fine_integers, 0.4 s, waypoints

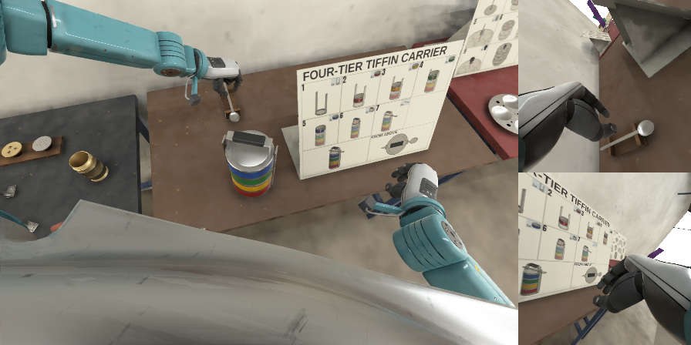R 386 -240 132, 41 3 -91, 82 -45 35, 13, tips 15 33 124, 21 61 125, 5 60 125. L 579 215 122, 24 3 -97, -68 72 -14, 7, tips 15 -31 124, 15 -63 125, 6 -44 74. Base. Camera 104 15 618, 43 10 -90, 23 -97 0
38638,-24017,13209,24609,15244,5564,1291,1498,3261,12433,2119,6070,12523,452,6033,12497,57949,21548,12220,-10937,26929,-874,730,1536,-3090,12428,1538,-6272,12535,627,-4368,7439,0,0,0

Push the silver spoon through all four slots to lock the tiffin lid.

38646,-24033,13193,24612,15250,5572,1285,1495,3272,12432,2121,6076,12522,454,5975,12493,60010,22615,6452,-7980,26824,92,720,1535,-3159,12389,1516,-6310,12541,619,-4376,7423,-8,-1,0
